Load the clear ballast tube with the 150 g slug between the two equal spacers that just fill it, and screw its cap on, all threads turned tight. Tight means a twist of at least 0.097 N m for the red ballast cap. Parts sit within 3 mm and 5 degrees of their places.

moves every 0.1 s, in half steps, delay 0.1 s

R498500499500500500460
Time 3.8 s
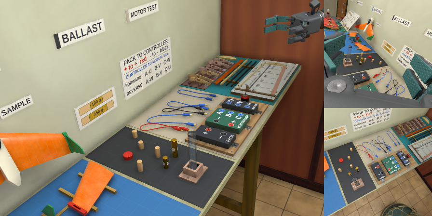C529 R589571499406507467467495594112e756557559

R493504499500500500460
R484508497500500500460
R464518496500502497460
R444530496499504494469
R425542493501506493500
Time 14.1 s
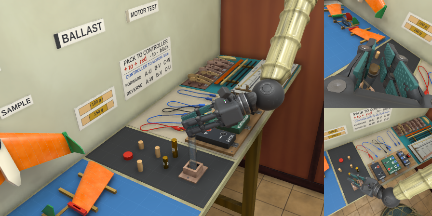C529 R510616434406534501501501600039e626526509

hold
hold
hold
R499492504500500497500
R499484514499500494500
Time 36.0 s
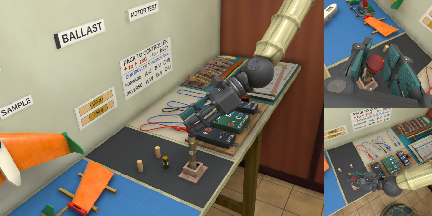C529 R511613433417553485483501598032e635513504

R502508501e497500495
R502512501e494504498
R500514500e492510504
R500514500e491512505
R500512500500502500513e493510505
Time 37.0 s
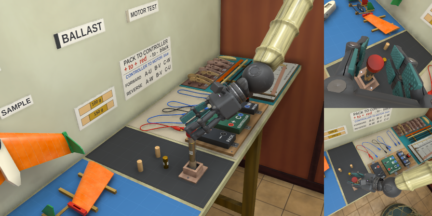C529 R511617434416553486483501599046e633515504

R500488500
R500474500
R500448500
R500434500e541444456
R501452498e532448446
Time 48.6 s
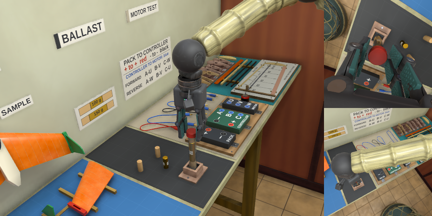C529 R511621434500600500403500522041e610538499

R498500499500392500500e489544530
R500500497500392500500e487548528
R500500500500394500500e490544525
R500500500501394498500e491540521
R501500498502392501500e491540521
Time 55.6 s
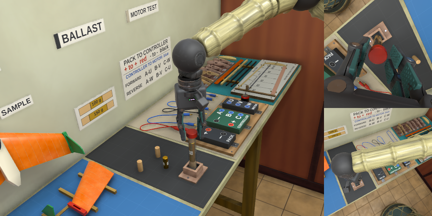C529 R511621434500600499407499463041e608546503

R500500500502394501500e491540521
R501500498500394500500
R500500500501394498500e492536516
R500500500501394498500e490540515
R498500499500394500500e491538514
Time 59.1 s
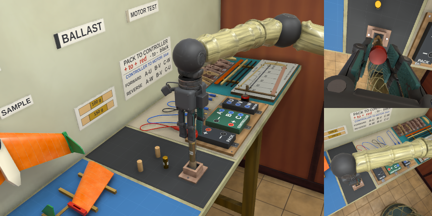C529 R511621434500600500577500564031e602574512

R498500499499602502500e506480499
R500500500499602502500e506480499
R500500500499604502500
R498500499499602502500e505476497
R498502499499602502500e505478497
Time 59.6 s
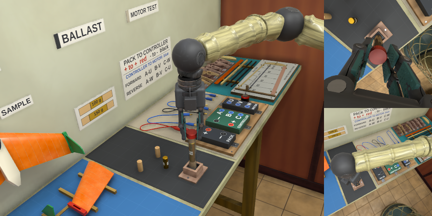C529 R511621434500600500593500464031e603568511

R500502500499602502500e505478497
R500502500500604500500e507476495
R500502500500604500500e507476495
R500502500500602500500
R500502500500602500500e508468491
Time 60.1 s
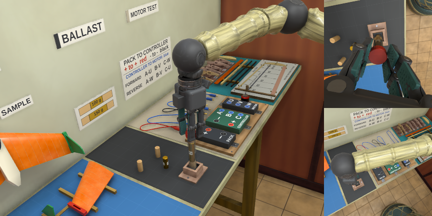C529 R511621434499600500532500405031e605560509

R498502499497604500500e508470491
R500502500497606500500e508470491
R500502500500608500500e507470488
R500502500500608500500
R498502499498608499500e508462481
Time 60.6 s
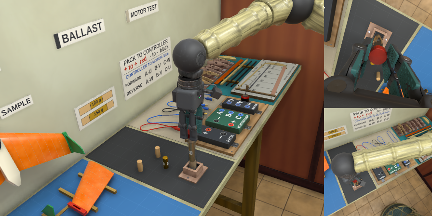C529 R511621434499600500430500428031e607550506

R500502500497608500500e508466484
R499502502499608502500e509462479
R499502502500608500500e510460475
R500502500500608500500e510458472
R500502500499608502500
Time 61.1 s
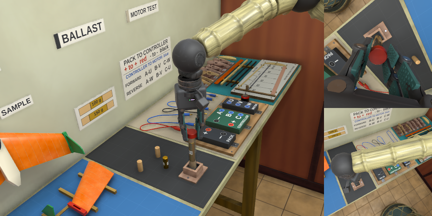C529 R511621434500600500402500522031e609540499

R500502500499584502500e510466475
R500502500500540500500
hold
hold
hold
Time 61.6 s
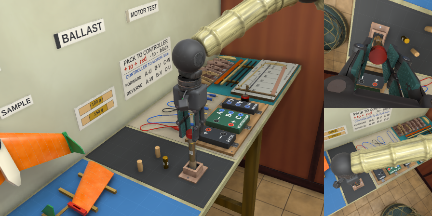C529 R511621434500600500418500557031e610535495

R500502500500480500510
R499502502500458500500e494518516
R499500502500432500500e492530525
R500500500500408500500e491538529
R501500498502396501500e490544531
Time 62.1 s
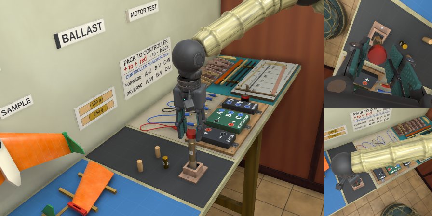C529 R511622434500600499401500512041e609541500

R501500498502396501500
R500500500500396500500e491540524
R500498500500394500500e488542521
R500500500500394500500e489542520
R500500500503396500500e490538515
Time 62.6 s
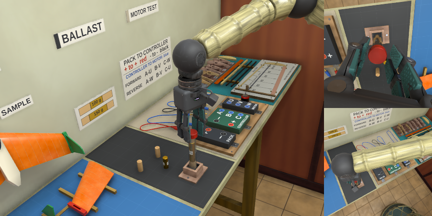C529 R511622434499600499436499423041e607552507

R501500498502396501500e490538515
R500500497500394500500
R500500500501394498500e492534509
R501500498502396501500e491536511
R501500498500396500500e492532509
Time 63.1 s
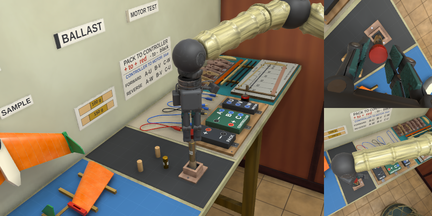C529 R511622434500600499520500402041e604562510

R500498500500396500500e492528506
R500500500502394501500e492526504
R501500498502400501500e493526505
R500500500503422500500
R500500500500450500488
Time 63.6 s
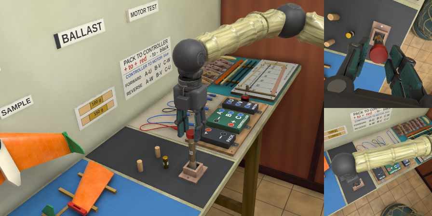C529 R511622434499600500593500464041e603568512

R501500498500488500500e499506502
R500500500500522500500
R500500500500556500500e503488497
R500500500500582500500
R500500500500594500500e505476494
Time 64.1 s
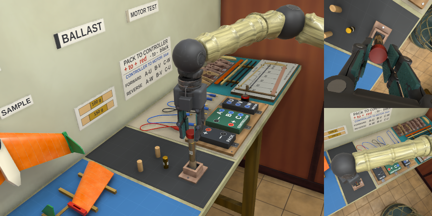C529 R511622434499600500579500438031e603566511

R500500500500596500500
R498500499497596500500e504476493
R500500500497596500500e504480495
R499502502500596500500e506474492
R500502500500598500500e506470489
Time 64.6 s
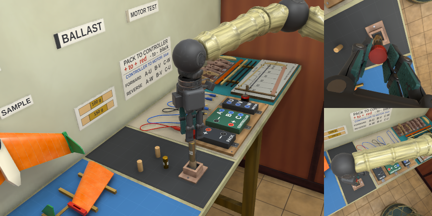C529 R511622434499600499511499401031e605559509

R500500500500598500500e506470489
R498500499500598500500
R500500500500598500500e507468485
R500500500499590502500
R499500502499558502500
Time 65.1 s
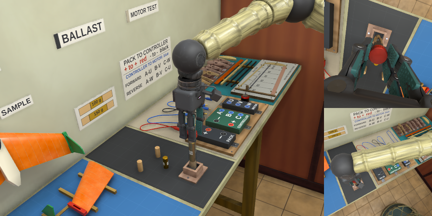C529 R511622434500600500430500429031e607550506

hold
R500500500500506500500
hold
hold
R500500500500532500500e500496497
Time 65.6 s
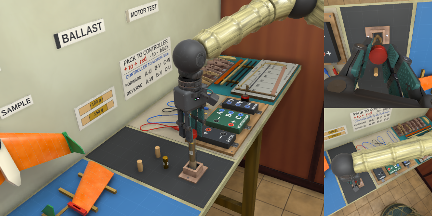C529 R511622434499600500419499441031e607549505

R500500500500562500500
R500500500500572500500e506476487
R498500499497568500500
R499500502499544502500
hold
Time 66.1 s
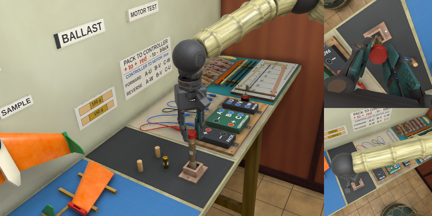C529 R511622434499600500400499491031e608544502

R498500499500504500500
hold
R500500500500502500523
hold
hold
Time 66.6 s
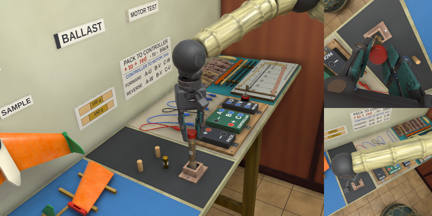C529 R511622434500600500400500492045e608544502

R500500500
R500498500
R500492500500498500500
R500482500
R501464498500496500500e506492499
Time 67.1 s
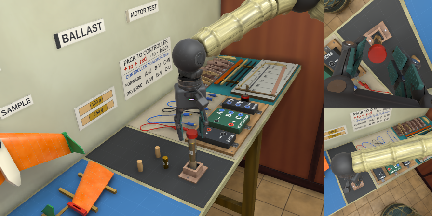C529 R511620434500600500400500492054e609543502

R501446498500490500500e507488501
R510434500500484500500e515480504
R523428501500482500500e522472508
R543438502500480500500e532470518
R557452503500480500500e538472529
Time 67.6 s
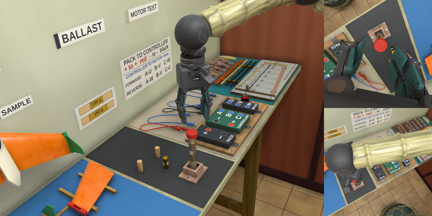C529 R517602434499600500403499476054e614537504

R559466504500486500500e537476533
R554476503498490499500e531480528
R538484501500494497500e523486519
R523492501501496498500e512494510
R510496500
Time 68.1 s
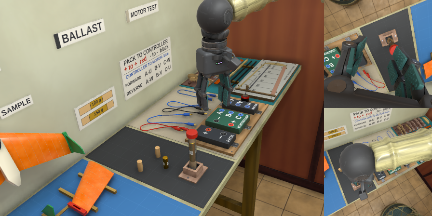C529 R528597435499600500405499468054e622532510

hold
R500500500
hold
hold
hold
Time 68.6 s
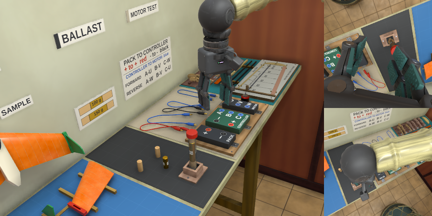C529 R528597435499600500405499468054e622532510

hold
hold
hold
hold
hold
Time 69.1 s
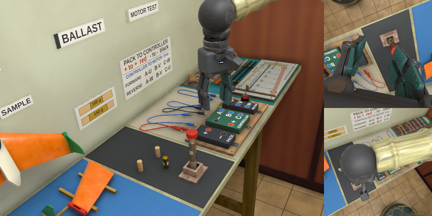C529 R528597435499600500405499468054e622532510

done
